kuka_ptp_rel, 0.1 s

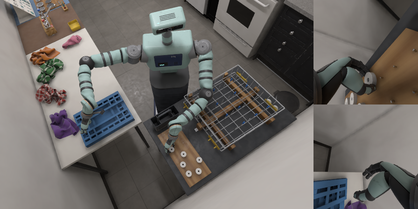R joints 86 93 -80 92 89 -81 62, 526 -534 1100, -12 -32 -94, 94 -34 0, 45, tips 13 10 105, 20 68 105, 6 68 105. L joints 72 16 -63 58 55 -60 28, 635 -20 884, 24 24 -94, -71 71 0, 31, tips 13 -16 104, 20 -59 105, 5 -61 105. Torso joints 278. Base. Camera 894 -7 2101, -45 -8 -89, 2 100 -10

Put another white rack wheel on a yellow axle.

L: PTP_REL {A1 0.05, A2 0.25, A3 0.12, A4 0.51, A5 0.16, A6 -0.42, A7 0.20}
L: GRIP(16.0)
L: SET_thumb({thumb_x -0.8, thumb_y -1.0, thumb_z -0.1})
L: SET_index({index_x 0.1, index_y 1.9, index_z -0.2})
L: SET_middle({middle_x 0.1, middle_y 2.0, middle_z 0.0})
